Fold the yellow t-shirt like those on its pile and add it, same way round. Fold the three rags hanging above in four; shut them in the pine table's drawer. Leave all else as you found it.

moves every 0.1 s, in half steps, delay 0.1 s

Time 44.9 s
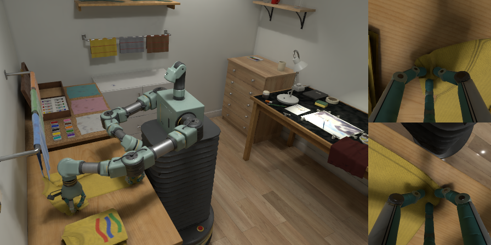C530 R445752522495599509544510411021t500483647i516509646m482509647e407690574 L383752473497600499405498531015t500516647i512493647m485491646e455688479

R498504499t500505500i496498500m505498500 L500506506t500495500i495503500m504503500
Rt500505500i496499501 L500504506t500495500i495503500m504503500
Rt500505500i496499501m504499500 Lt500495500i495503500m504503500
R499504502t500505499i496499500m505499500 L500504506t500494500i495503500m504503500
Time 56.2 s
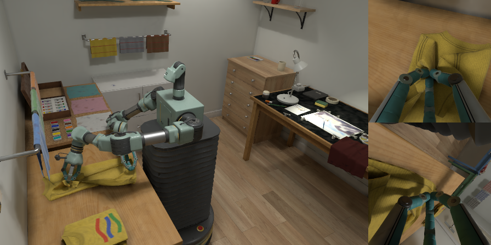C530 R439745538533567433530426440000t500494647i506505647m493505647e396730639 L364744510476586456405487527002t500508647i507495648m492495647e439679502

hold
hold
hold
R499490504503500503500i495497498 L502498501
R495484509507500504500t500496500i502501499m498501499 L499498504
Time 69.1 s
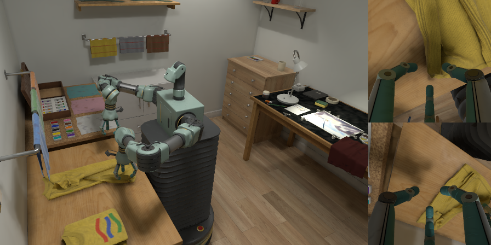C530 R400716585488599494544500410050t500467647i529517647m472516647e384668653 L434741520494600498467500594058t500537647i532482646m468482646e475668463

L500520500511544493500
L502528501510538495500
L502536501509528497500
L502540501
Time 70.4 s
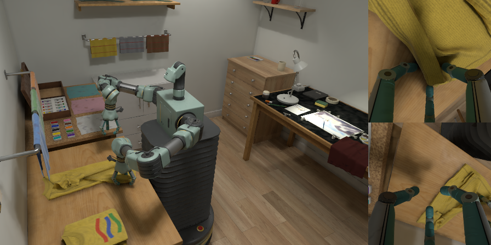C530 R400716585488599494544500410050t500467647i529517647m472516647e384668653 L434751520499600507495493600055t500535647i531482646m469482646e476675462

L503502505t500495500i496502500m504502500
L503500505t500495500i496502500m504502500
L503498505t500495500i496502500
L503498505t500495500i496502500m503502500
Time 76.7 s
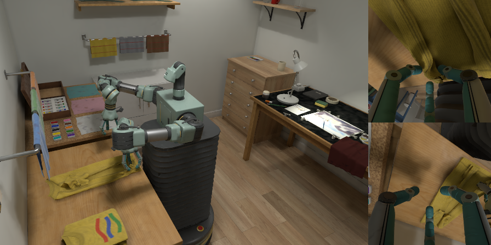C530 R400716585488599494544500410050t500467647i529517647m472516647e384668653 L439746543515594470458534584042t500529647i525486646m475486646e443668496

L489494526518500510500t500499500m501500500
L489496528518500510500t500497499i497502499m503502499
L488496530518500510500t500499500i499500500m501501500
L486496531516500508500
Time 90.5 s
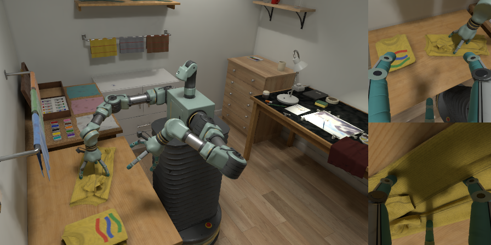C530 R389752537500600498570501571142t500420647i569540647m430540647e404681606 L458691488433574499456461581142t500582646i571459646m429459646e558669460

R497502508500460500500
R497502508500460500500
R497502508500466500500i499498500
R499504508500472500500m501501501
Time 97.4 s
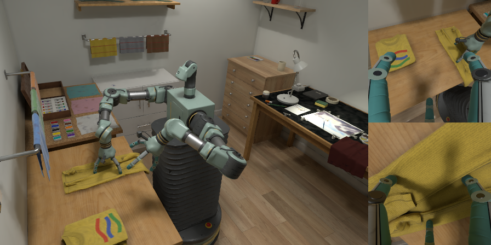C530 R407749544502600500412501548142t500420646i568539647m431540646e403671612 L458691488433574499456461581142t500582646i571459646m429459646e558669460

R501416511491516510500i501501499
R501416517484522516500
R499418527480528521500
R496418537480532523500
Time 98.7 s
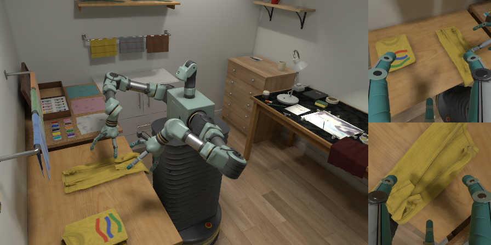C530 R405724551480597486428496570142t500420647i569540647m431540646e402654628 L458691488433574499456461581142t500582646i571459646m429459646e558669460

B485500500
B471500500
B457500501
B446500501
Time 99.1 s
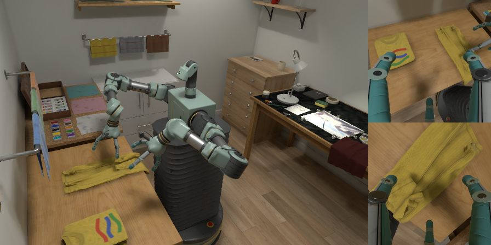C530 R414724556481597486428496570142t500420647i569540647m431540646e411653633 L467691493433574499456462581142t500582646i571459646m429459646e568669465

B439500501
B436500500
B438500500
B443500500
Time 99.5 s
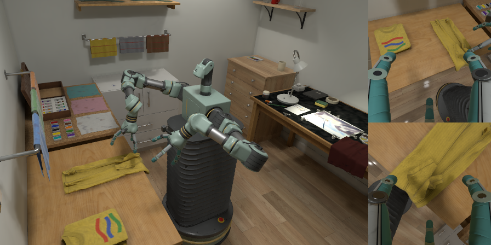C530 R435724567480597486428496569142t500420647i569540647m431540646e434653644 L489691504433574498456461581142t500582646i571459646m429459646e591669477

B452500501
B464500501
B478500501
hold
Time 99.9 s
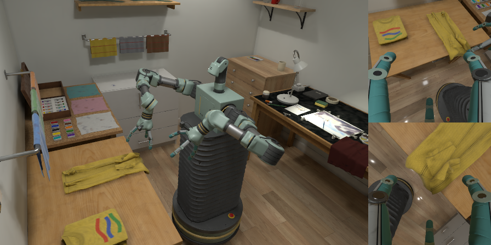C530 R452723575480597486428496569142t500420647i569540647m431540646e448654651 L506691512433574498456461581142t500582646i571459646m429459646e605669484

hold
hold
hold
hold
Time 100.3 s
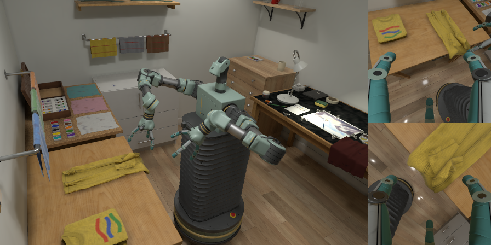C530 R451725574481597486428496569142t500420647i569540647m431540646e448654651 L504692512433574499455462581142t500582646i571459646m429459646e605669484

hold
hold
hold
hold
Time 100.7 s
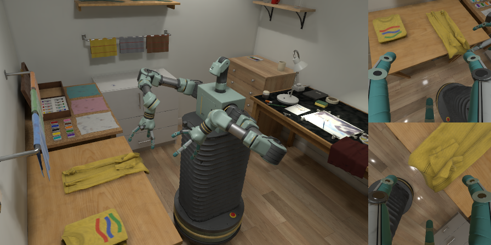C530 R452724575480597486428496569142t500420647i569540647m431540646e448654651 L506691512433574498456461581142t500582646i571459646m429459646e605669484

hold
hold
hold
R501500503 L501498503
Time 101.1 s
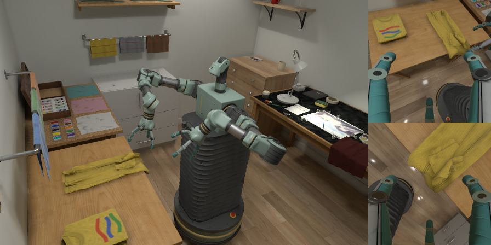C530 R452724575481597486428496569142t500420647i569540647m431540646e448654651 L506691512433574498456462581142t500582646i571459646m429459646e605669484

R501510503e499514497 L501510503e496512499
R499528502e499530497 L499526502e498526499
R501546503e499548497 L501546503e498544499
R501560503e499560497 L501560503e500554500
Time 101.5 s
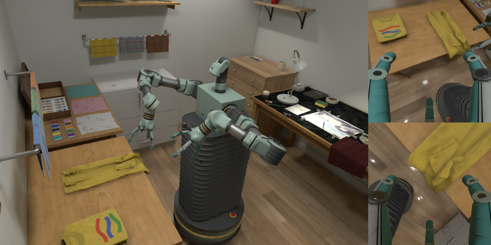C530 R452727575481597486428496569142t500420647i569540647m431540646e448657651 L506694512433574498456461581142t500582646i571459646m429459646e605672484

R501560503e499562497 L501560503e498558499
R501556503e499560497 L501556503e498556499
R501548503e501554498 L501548503e496554499
R501546503e501554498 L501546503e496552499
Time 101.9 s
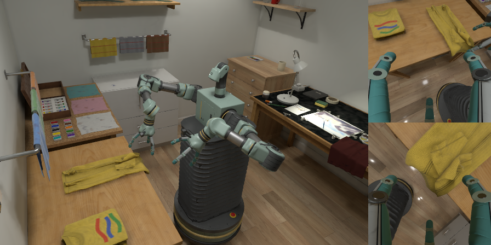C530 R452736575481597486428496569142t500420647i569540647m431540646e448666651 L506703512433574498456462581142t500582646i571459646m429459646e606681484

R501538503e502548501 L501538503e494550500
R501524503e502534501 Le492534499
hold
L501500504
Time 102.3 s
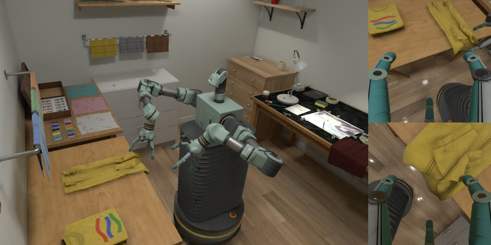C530 R452743575481597486428496569142t500420647i569540647m431540646e448672651 L506710512433574498455461581142t500582646i571459646m429459646e605687484

hold
hold
hold
hold
R499500515494504500500t500504499i496498500m505497500 L492508510499504502500t500495500i495502500m504503500
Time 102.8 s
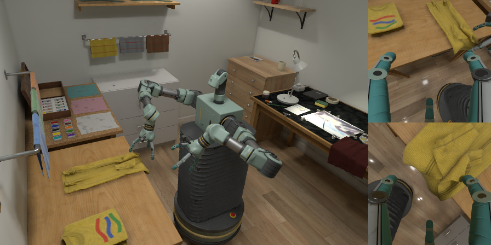C530 R452743575481597486428496569142t500420647i569540647m431540646e448672651 L506710512433574498456461581142t500582646i571459646m429459646e605688484

R498500527487506500500t500511500i490494500m512494501 L482520517499508504500t500487500i489506500m511507500
R496500543477512499500t500511500i490494500m511494500 L468538527496516505500t500488500i489506500m511506500
R495502555471516499500t500509500i490494500m510494500 L456552536496522507500t500490500i490506500m510506500
R495504561466518499500t500506500i490494500m510494500 L449560540495524509500t500494500i490506500m510506500
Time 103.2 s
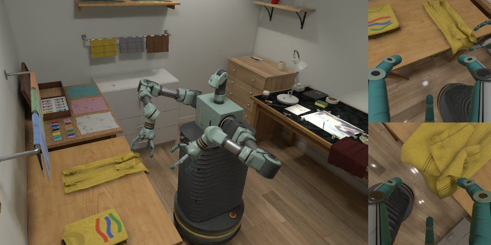C530 R451743580480595478432503573117t500433647i558534647m443533647e446675660 L501715515431573502462462584120t500568646i558466647m441466647e603689483

R494506563465520499500t500505500i490494500m511494500 L448566544495526509500t500495500i489506500m511506500
R493508561462520500500t500505500i490494500m511494500 L450566544494526511500t500495500i490506500m510506500
R492508556462518500500t500507500i490494500m509495500 L451566545496526511500t500494500i490506500m510506500
R489510551461514502500t500508500i496498500m504497500 L451566545496524511500t500492500i496503500m504502500
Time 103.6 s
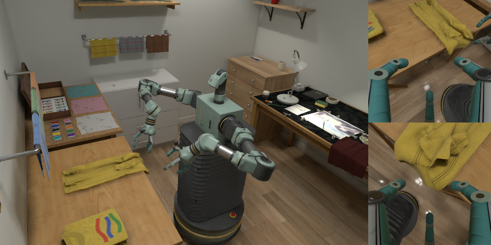C530 R450744588477589462440518578093t500440647i545526647m456526647e445682678 L493725522428569510476462590096t500561647i546473647m454474647e596692482

R486510548463506505500t500509500i496498500m503498500 L454566544498522512500t500491500i496503500m504502500
R485514546464498507500t500509500 L454566544500518513500t500491500m503501500
R484516543463492511500t500500499i494496500m506497500 L456566544502514513500t500501500i495503500m505503500
R485520539464486513500t500509499i483490497m516491497 L458566545504512514500t500492499i484509497m516510497e450538498
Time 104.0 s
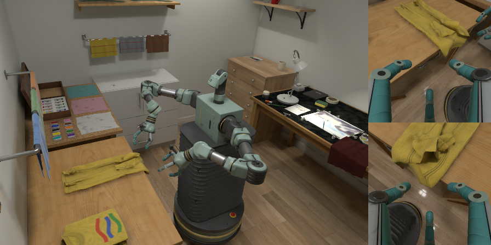C530 R447746595473579445440531574081t500449647i541524647m459524647e447692695 L485736529426564517488462592083t500552647i542476647m458476647e589697481

R487522538463486515500t500503500i497498500m503498500 L458566545504512514500t500498500i498501500m502501500
R488526536463484515500i505503500m495503500 L460566544504512514500t500487499i491505499m509505499
R489526534465484516500m491505501 L460564544504512514500t500500501i508495501m492495501
R491524528470486515500 L469554538503510511500
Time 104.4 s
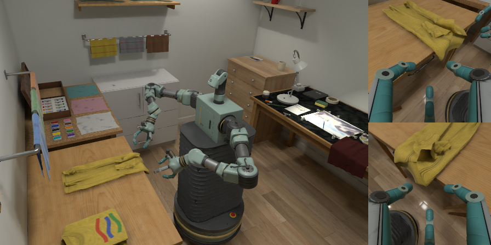C530 R445750600473564428432539562076t500452647i539523646m461523646e453703712 L478746536422558524497459591066t500544646i534481646m466480646e581704481

R493520521475490511500 L475542530503506509500
R498512514485494508500 L485526520502504507500
hold
Lt500500499
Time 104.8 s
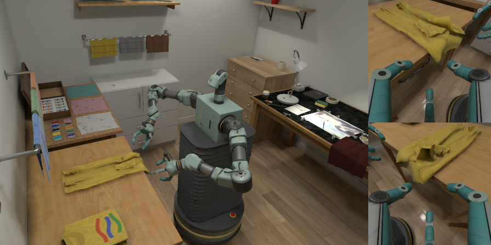C530 R444752603473555421427542554079t500452647i541524646m459524646e458708719 L475752540421555527502458591080t500548647i541476646m459476646e577710482

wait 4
L503496499
R501498498
hold
hold
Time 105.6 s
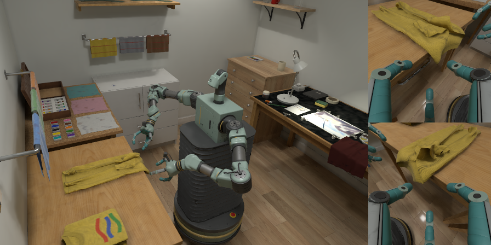C530 R444752603473555421427542554079t500452647i541524646m459524646e458708719 L475752540421554527502458591080t500548646i542476646m459476646e577710482

hold
R502498501
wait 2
R496500494 L492500499
R489500488 L482500498
R478502476 L465502499
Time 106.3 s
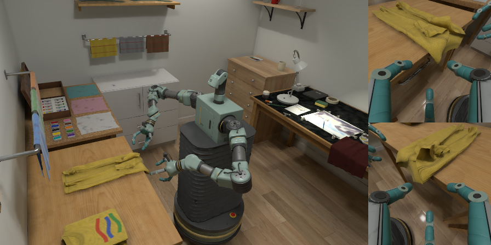C530 R443753602473555421427542554079t500452647i541524646m459524646e457709718 L474752539421554527502458591080t500548646i542476646m459476646e576710482

R471502467 L454504500
R467502460e475500460 L445506501
R468502456498500499500e475498456 L442506504
R474500451 L444504511
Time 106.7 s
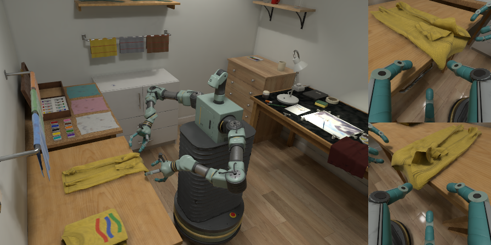C530 R438753596473555421427542554079t500452647i541524646m459524646e454709712 L466753539421555527502458591080t500548646i542476646m459476646e569711483

R481500449 L447504520e437500513
R493498445 L453502529e436504517
R504498442 L458500537
R513496441499500502500 L465498543
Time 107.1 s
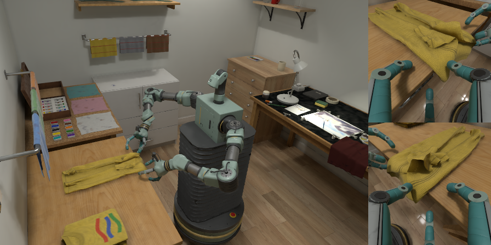C530 R436754587473554420427543554079t500452647i541524646m459524646e450709704 L458754543421555527502458591080t500548646i542476646m459476646e560711485

R519498443 L470498545
R520498452 L478498541
R518498464 L485498533
R514496477 L491498520
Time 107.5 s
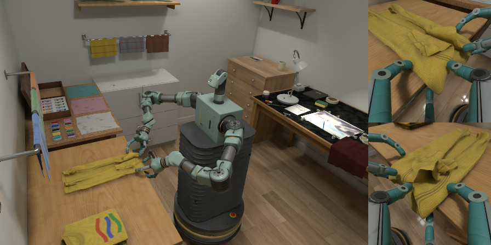C530 R438754579473554420427542553079t500452647i541524646m459524646e448712696 L453754549421555527502458591080t500548646i542476646m459476646e553713488

hold
hold
hold
hold
R501498503t500504500i496498500m504498500 L504496501t500496500i496502500m504502500
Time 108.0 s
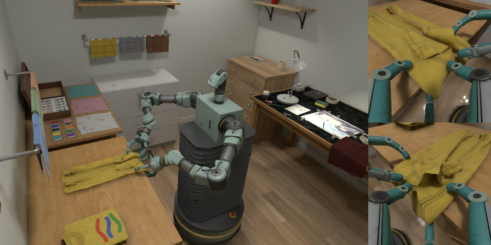C530 R439753578473554420427542553079t500452647i541524646m459524646e447712694 L452754550421554527502458591080t500548646i541476646m459476646e552714488

R503496505t500505500 L506494502t500495500
R504496508t500505500i496497500m504498500 L508494501t500495500i496502500m504502500
R506494508t500505500i496497500m504498500 L508492501t500495500i496502500m504503500
Rt500505500i496498500m504498500 L510494501t500495500i496502500m504503500
R504494506t500505500i496498500m504497500 L509494503t500496500i496502500m504502500
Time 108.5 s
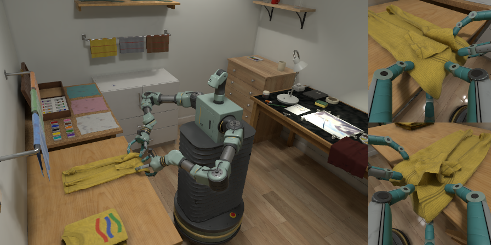C530 R439753579473554420427542553067t500459647i536521646m464521646e447712695 L453754551421554527502458591068t500541646i537479646m463479646e552714488

R504494506t500506500i496498500m504497500 L509494503t500496500i496503500m504502500
R506496506t500506500i496498500m504497500 L508494501t500496500i496503500m504502500
R506496506t500506500i496498500m504498500 L508494501t500496500i496503500m504502500
R506496506t500506500i496498500m504498500 L508494501t500496500i496502500m504502500
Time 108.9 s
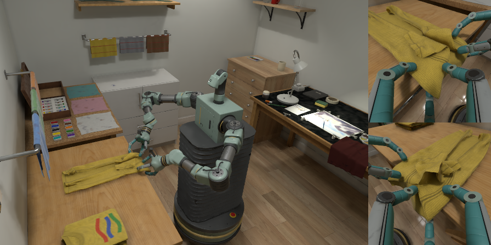C530 R440753579473554420427542553055t500466647i532518646m468518646e448712696 L454753551421554527502458591058t500536646i532482646m468481647e553713488

R506496508t500506500i496498500m504498500 L509494503t500496500i496502500m504502500
R506496508t500506500i496498500m504498500 Lt500496500i496502500m504502500
R506496508t500506500i496498500m504498500 L508496503t500496500i496502500m504503500
Rt500506500i496498500m504498500 L508496501t500496500i496502500m504503500
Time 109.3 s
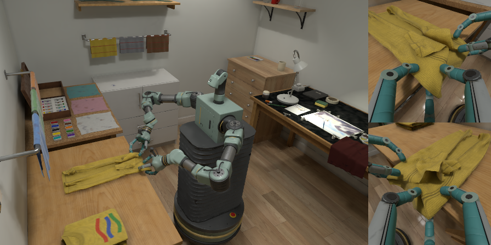C530 R441753581473554420427542553043t500474647i527516646m473516646e448712697 L456753551421554527502458591047t500531646i528484646m472484646e554713487

R504498506t500506500i496497500m504498500 L510496501t500496500i496502500m504502500
R504498506t500506500i496497500m504498500 L510496501t500496500i496502500m504502500
R506498508t500506500i496497500m504498500 Lt500496500i496502500m504502500
R506498508t500506500i496498500m504498500 L508498501t500496500i496502500m504502500
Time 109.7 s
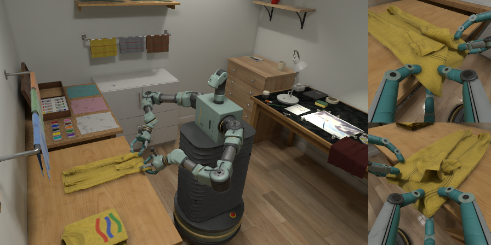C530 R441753581473554420427542553031t500481647i522513646m477513646e448712698 L457753551421554527502458591037t500526646i523487646m477487647e555713487

R506498508t500506500i496498500m504498500 L508498501t500496500i496502500m504502500
R506498506t500506500i496498500m504497500 L510498501t500496500i496502500m504502500
R506498506t500506500i496498500m504497500 L510498501t500496500i496503500m504503500
R506498506t500506500i496498500m504497500 Lt500496500i496503500m504503500
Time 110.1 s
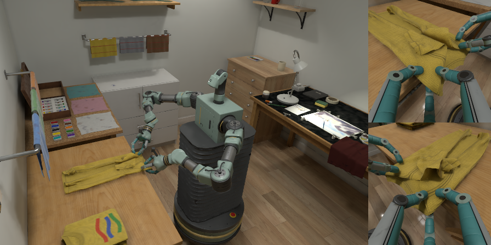C530 R442753582473554420427542553019t500489647i518510646m482510647e449712699 L458753551421554527502458591027t500521646i519489646m482489647e555713487

R504498508t500506499i496498500m504498500 L508498503t500496500i496503500m504503500
R504500508t500506499i496497500m504498500 L508498503t500496500i496502500m505502500
R504500508t500505500i496497500m504498500 L509500503t500496500i496502500m505502500
R506500506t500505500i496497500m505497500 L508500501t500496500i496502500m505503500
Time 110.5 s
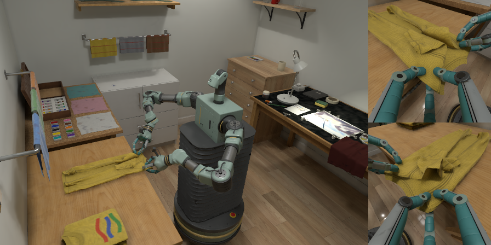C530 R442753583473554420427542553008t500496647i514508647m486508647e449712700 L459753551421554527502458591016t500516646i514492647m486492647e556714487

Ri495498500 Lt500496501i495502500m505503500
Ri495498500m506496499 L504498501t500496501i495503500m505503500
Ri495497500m507495499 Lt500495500i495503499m506503499
Ri494497499m503497498 Lt500494499i494503499m506504499
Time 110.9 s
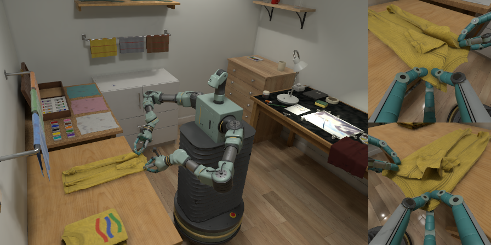C530 R443753584473554420427542553004t500496648i510506648m487508649e449713700 L459753551421554527502458591007t500512647i511494648m490494648e557714486

Ri493496499 Lt500493499i493503499m507504499
Ri493496498 Lt500493499i493503499m503502498
Ri493496498 Lt500498498i492504498
Rt500509496i490494494m510493495 Lt500490495i488506493m513508493
